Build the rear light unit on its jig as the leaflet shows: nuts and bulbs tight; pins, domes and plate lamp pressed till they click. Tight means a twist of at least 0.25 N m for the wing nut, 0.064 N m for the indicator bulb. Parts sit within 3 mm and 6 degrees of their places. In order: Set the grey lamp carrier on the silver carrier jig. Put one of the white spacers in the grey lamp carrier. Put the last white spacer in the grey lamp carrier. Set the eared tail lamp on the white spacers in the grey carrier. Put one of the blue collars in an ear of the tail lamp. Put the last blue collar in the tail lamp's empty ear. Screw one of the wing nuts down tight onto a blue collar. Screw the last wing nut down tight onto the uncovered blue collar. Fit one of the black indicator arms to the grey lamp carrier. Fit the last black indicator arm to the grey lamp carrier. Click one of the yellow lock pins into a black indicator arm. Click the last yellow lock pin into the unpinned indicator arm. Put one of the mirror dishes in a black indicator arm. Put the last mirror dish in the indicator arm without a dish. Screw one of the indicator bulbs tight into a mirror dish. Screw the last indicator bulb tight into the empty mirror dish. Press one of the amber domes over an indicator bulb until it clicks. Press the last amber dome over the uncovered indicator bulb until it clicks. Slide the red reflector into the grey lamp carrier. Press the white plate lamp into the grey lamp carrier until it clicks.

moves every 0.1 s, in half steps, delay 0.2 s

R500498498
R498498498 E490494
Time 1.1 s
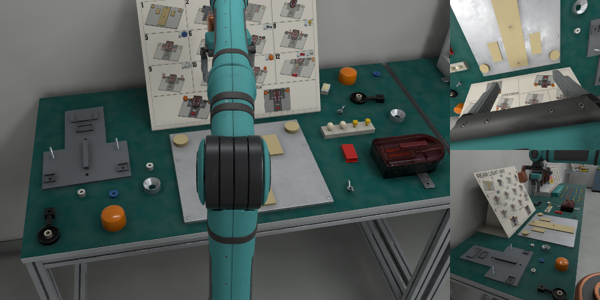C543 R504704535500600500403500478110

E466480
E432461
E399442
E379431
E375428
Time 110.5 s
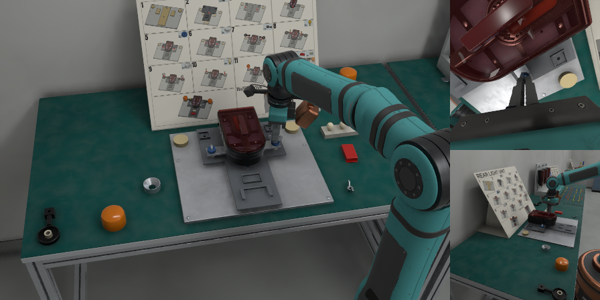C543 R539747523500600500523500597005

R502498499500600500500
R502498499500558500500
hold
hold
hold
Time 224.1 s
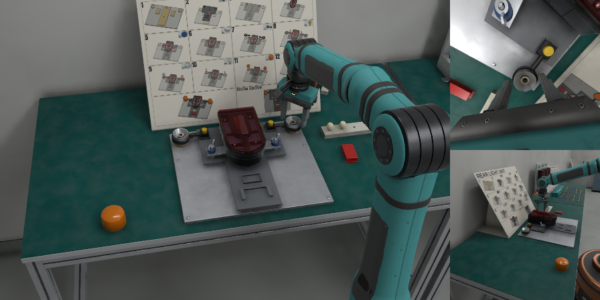C543 R554751547500600500416500555058

R557442499500416500500
R570458498500396500500
R578478499500384500500
R581492499500378500500
R582502498500376500500
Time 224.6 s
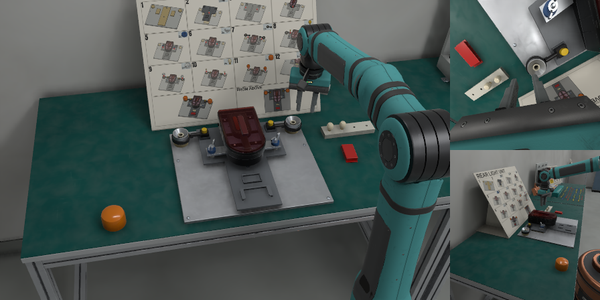C543 R563740547500600500401500510030

R583510498500376500500
R583514498501376498500
R581520497501378498500
R575524497501384498500
R568526497500396500500
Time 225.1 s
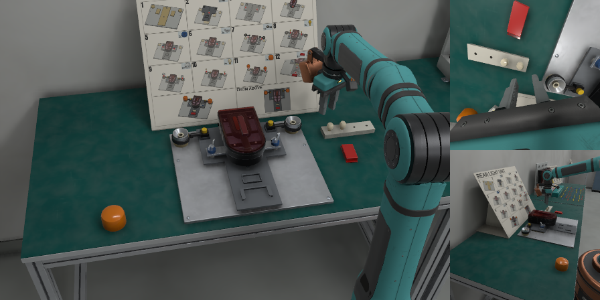C543 R580742547500600500426500433030

R555524499500416500500
R541518498500438500500
R523512499
R512506497500482500500
hold
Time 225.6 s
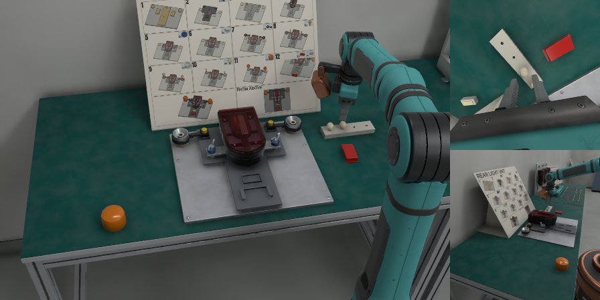C543 R591746547500600500479500402030

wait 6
R498496498
hold
hold
hold
R500520498
R500540498
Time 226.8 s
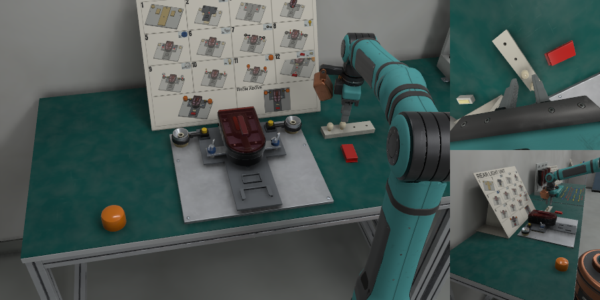C543 R592747547500600500483500401030

R500550498
R500544498
R500530498
hold
hold
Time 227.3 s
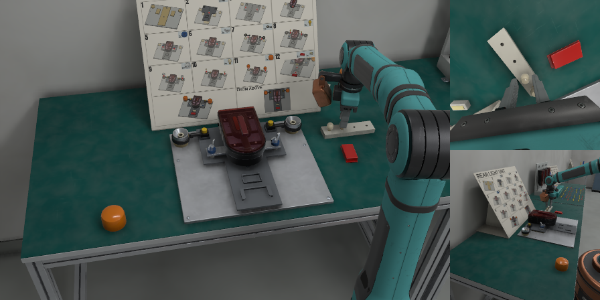C543 R592754547500600500483500401030

R500498498500500500487
hold
hold
R500498498502500500497
hold
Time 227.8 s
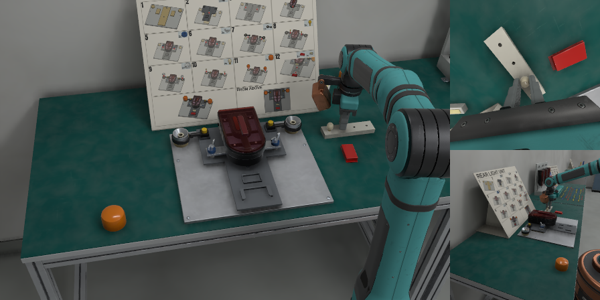C543 R592756547500600500483500401018

hold
hold
hold
R498476498500498500500
R493454497500494500500
R482428499500478500500
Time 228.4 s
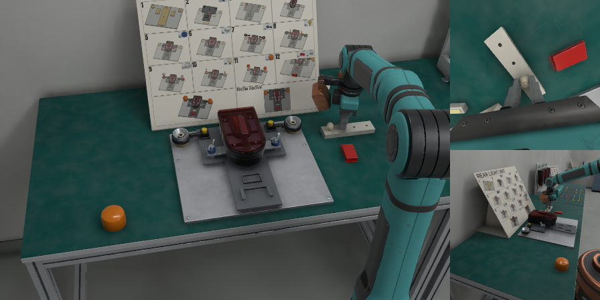C543 R592756547500600500483500401018

R469414497500460498500
R449418499500434498500
R434428499500412500500
R422448499500396500500
R415468498500388500500
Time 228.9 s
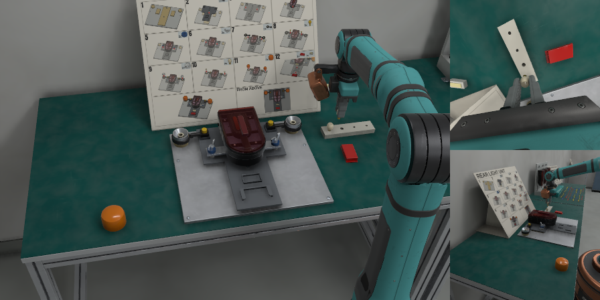C543 R587742547500600500508500400018

R413484497500386500500
R412498498500386500500
R413510499499386502500
R415518500499386501500
R420524498498394501500
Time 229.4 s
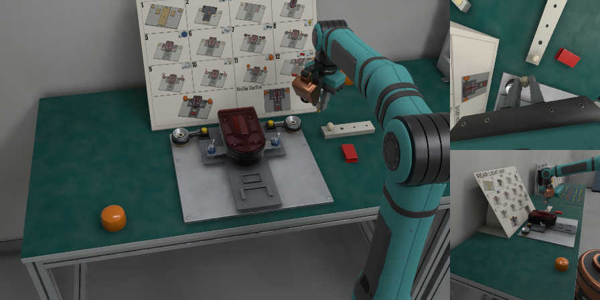C543 R570738547500600501574500433018

R430528497500406500500
R445526497500426500500
R460520497500446500500
R476510499500468500500
hold
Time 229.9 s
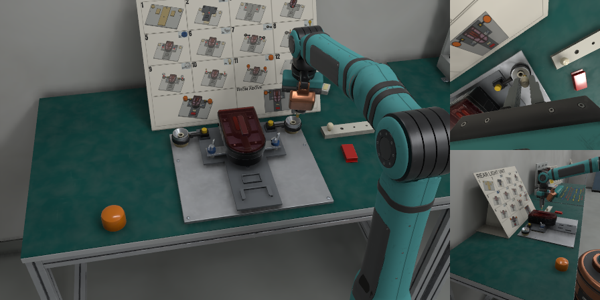C543 R556743547500600500600500492018

hold
R500498498
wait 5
R502498498
hold
hold
R502504498
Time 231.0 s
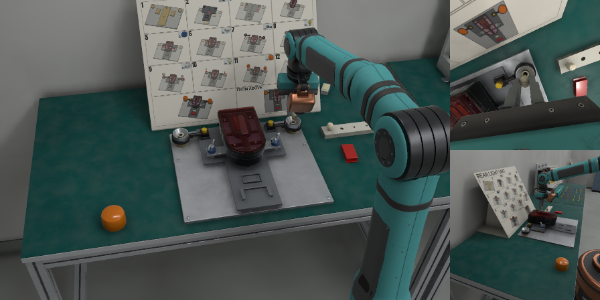C543 R554744547500600500600500502018

R502510498
R502516498
R500518498
R500520498
R500520498
R500514498
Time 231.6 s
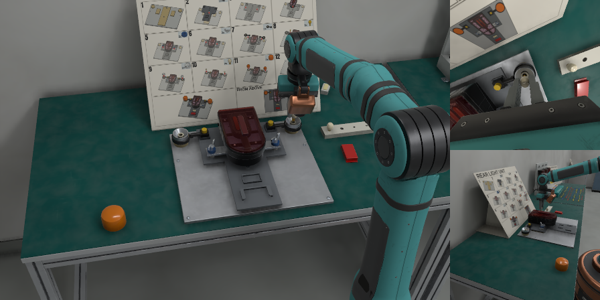C543 R554746547500600500600500502018

hold
hold
R500502498500542500500
R500502498500586500500
R500502498500622500500
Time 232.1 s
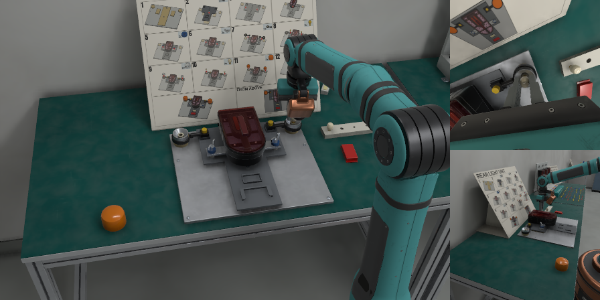C543 R554749547500600500600500502018

R502500498500638500500
R501500497500642500500
R502500499500644500500
R502500499500644500500
R501500498502644501500
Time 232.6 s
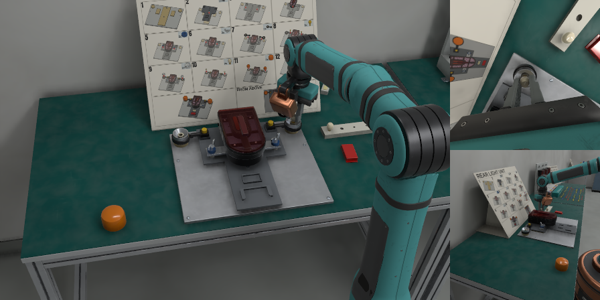C543 R554749547500600500576500435018

R501500498503644499500
R501500498501644498500
R500500498500644500500
R502500498500644500500
R501500497502644499500
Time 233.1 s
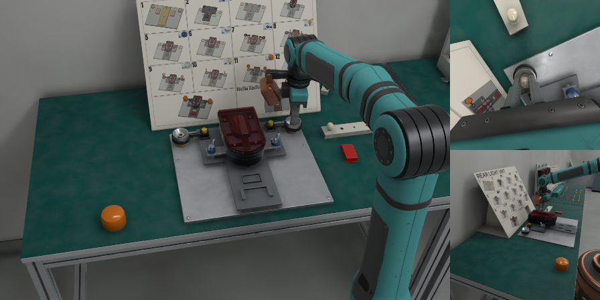C543 R554749547500600500489500401018

R502500499500644500500
R502500499500644500500
R501500498500644500500
R501500498501644498500
R501500498501644498500
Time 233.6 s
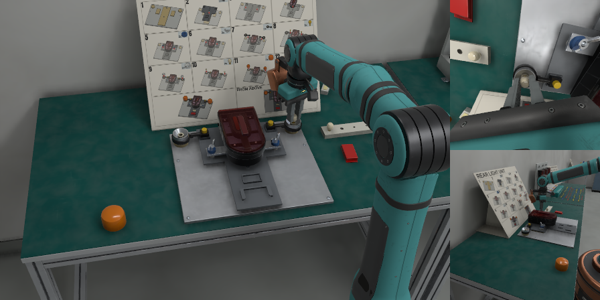C543 R554749547499600500408499462018

R500500498500646498500
R500500498500646500500
R501500498500644500500
R501498497500644500500
R502498499499644498500
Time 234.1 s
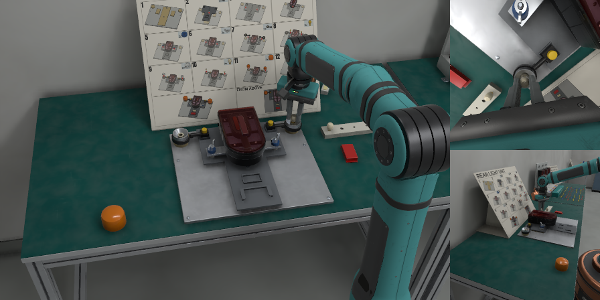C543 R554749547500600500412500547018

R501498498498644499500
R501498498500644500500
R501498498500644500500
R500498498500644500500
R500498498500642500500
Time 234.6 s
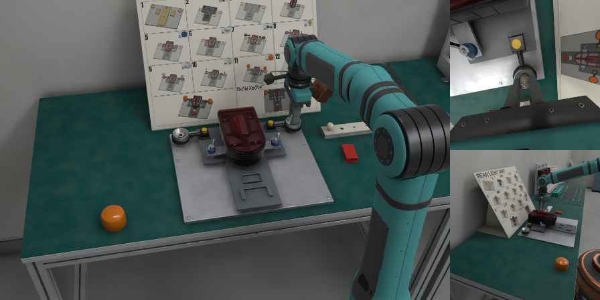C543 R554749547500600500490500600018

R500498500500642500500
R500498500500636500500
R502498499498600501500
hold
R501498498
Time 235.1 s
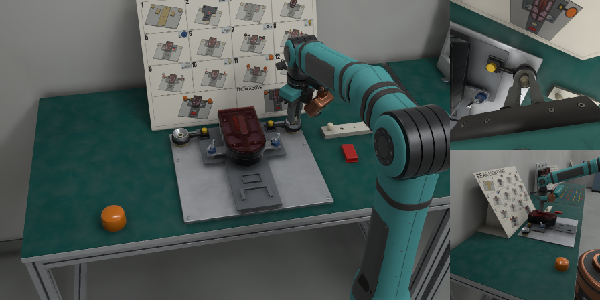C543 R554749547500600500582500558018

R501498498500508500500
hold
hold
hold
R501498498500500500508
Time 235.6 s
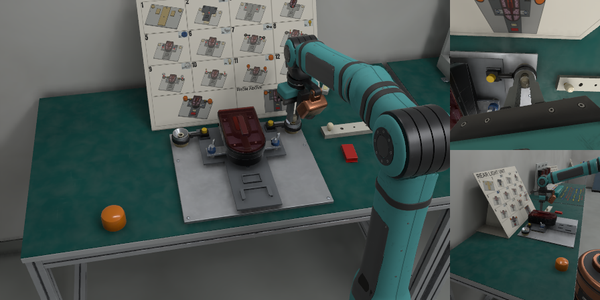C543 R554749547500600500590500543018

hold
R501498498500492500500
R501498498500456500500
R501498498500414500500
R499498497500382500500
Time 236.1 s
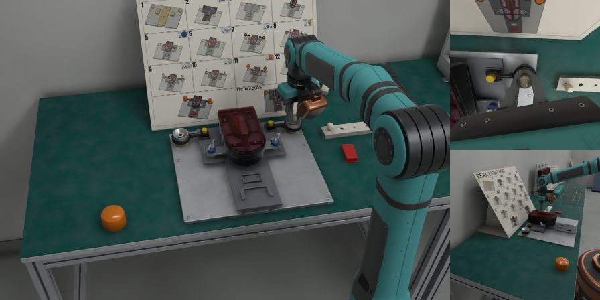C543 R554749547500600500589500545026

R500498497500366500500
R499496499500360500500
R500496500500358500500
R500498500500358500500
R502498498502358500500
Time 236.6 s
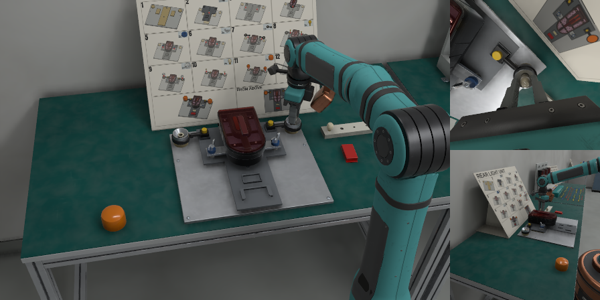C543 R554749547500600499529501596026

R500498498502356500500
R500498498502356500500
R501498498500356500500
R501498498500358500500
R501498499500358500500
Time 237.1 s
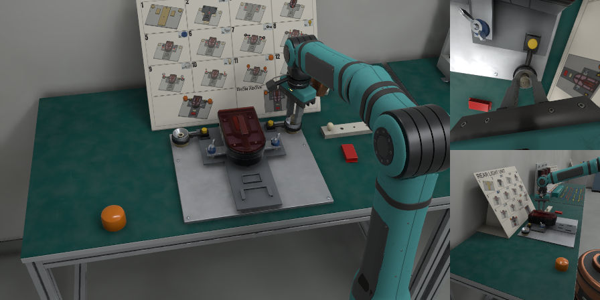C543 R554749547500600500437500578026

R501496497500358500500
R501496497500358500500
R500498498500356500500
R500498498500356502500
R500498498500356502500
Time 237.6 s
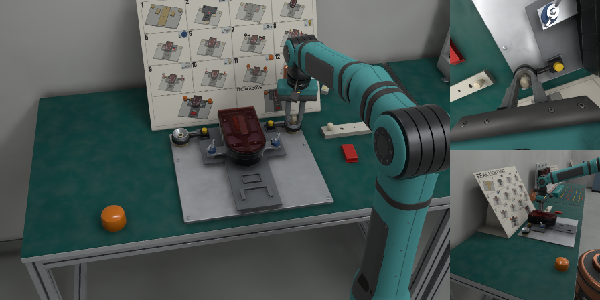C543 R554749547501600500400501492026

R501498498500358500500
R501498498500358500500
R501498499500358500500
R502498499500358500500
R502496499500358500500
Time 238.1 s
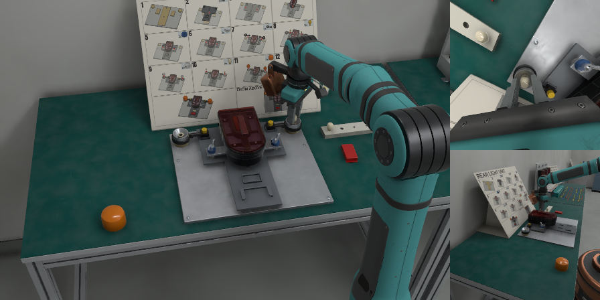C543 R554749547500600500451500413026

R500496498500356500500
R500498498500356500500
R500498498500356500500
R501498498500358500500
R500498500500358500500
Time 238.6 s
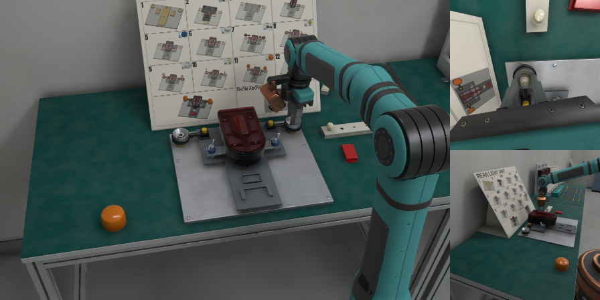C543 R554749547500600501545500411026

R500498500499358499500
R499498498499364498500
R499498498500400500500
R500498498500442500500
hold
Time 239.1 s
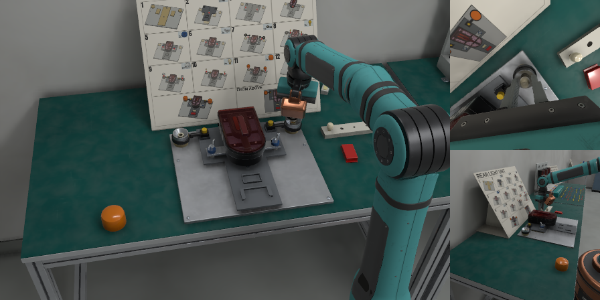C543 R554749547500600500599500485026

R502498498500492500490
hold
R500496498
R500496498
R500496498500500500497
R500498498
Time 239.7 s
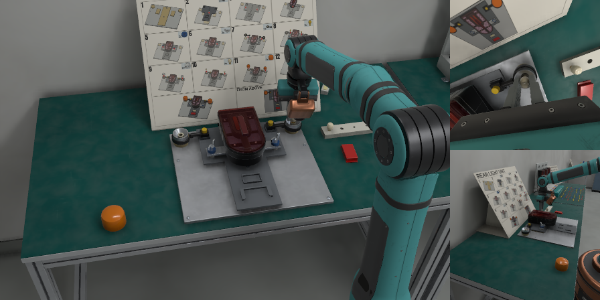C543 R554749547500600500600500502018

R500500498
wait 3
R500500498500544500500
R502500498500588500500
R502500498500622500500
R502500498500636500500
R502500499500642500500
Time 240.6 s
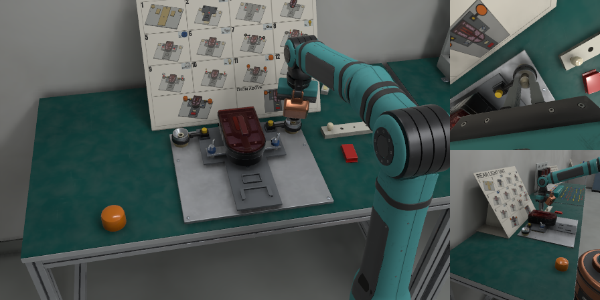C543 R554750547500600500597500477018

R502498499500644500500
R502498499500644500500
R501498498500644500500
R501498498500642500500
R501498498500642500500
